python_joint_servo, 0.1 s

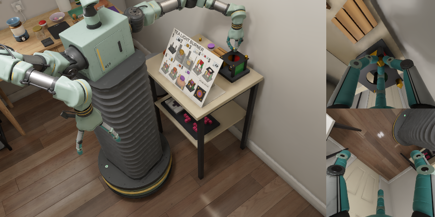R joints -17 137 15 116 -72 77 99, 390 -345 392, 0 0 -100, 0 100 0, 142, tips 0 -82 147, 71 41 147, -71 41 147. L joints 73 82 -91 64 -109 86 26, 361 693 129, -1 1 -100, 35 94 0, 13, tips 0 14 147, 13 -7 147, -14 -6 146. Torso joints 449. Base. Camera 1050 -594 1235, -49 45 -75, 75 65 -10
right.servo_j([-0.299, 2.393, 0.255, 2.019, -1.263, 1.352, 1.720])
right.gripper.move(0.142)
right.move_thumb(0.000, -0.082, 0.147)
right.move_index(0.071, 0.041, 0.147)
right.move_middle(-0.071, 0.041, 0.147)
left.servo_j([1.268, 1.433, -1.596, 1.117, -1.906, 1.496, 0.449])
left.gripper.move(0.013)
left.move_thumb(0.000, 0.014, 0.147)
left.move_index(0.013, -0.007, 0.147)
left.move_middle(-0.014, -0.006, 0.146)
torso.move(0.449)
base.move(0.000, 0.000, 0.000)

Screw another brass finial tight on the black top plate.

right.servo_j([-0.297, 2.392, 0.255, 2.020, -1.263, 1.352, 1.720])
left.servo_j([1.267, 1.437, -1.595, 1.125, -1.905, 1.496, 0.453])
left.gripper.move(0.000)
left.move_thumb(0.000, 0.004, 0.142)
left.move_index(0.001, 0.000, 0.140)
left.move_middle(0.001, -0.002, 0.139)
